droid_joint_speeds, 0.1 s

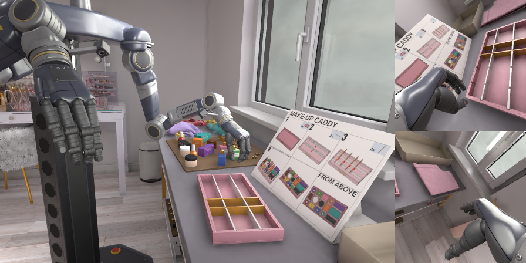R joints 81 68 -65 127 54 -100 48, 401 -331 1013, 0 0 -100, 94 -34 0, 96, tips 15 -12 123, 21 106 124, 4 106 125, -13 107 122, -28 104 102. L joints 61 20 -56 103 29 -72 -13, 504 238 833, 9 -5 -99, -97 24 -10, 15, tips 15 -32 125, 23 -62 126, 6 -62 125, -10 -41 66, -22 -39 60. Torso joints 558. Base. Camera 762 -610 1143, -43 87 -24, 89 45 2

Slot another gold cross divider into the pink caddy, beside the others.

[0.01, -0.01, -0.01, 0.00, -0.01, 0.01, 0.00, 0.00, 0.000, 0.000, 0.000, 0.000, 0.000, 0.000, 0.000, 0.000, 0.000, 0.000, 0.000, 0.000, 0.000, 0.000, 0.000, 0.35, -0.05, 0.22, 0.09, -0.40, -0.20, 0.41, 0.84, 0.000, 0.000, 0.000, 0.000, 0.000, 0.000, 0.000, 0.000, 0.000, 0.000, 0.000, 0.000, 0.000, 0.000, 0.000, 0.002, 0.000, 0.000, 0.00]
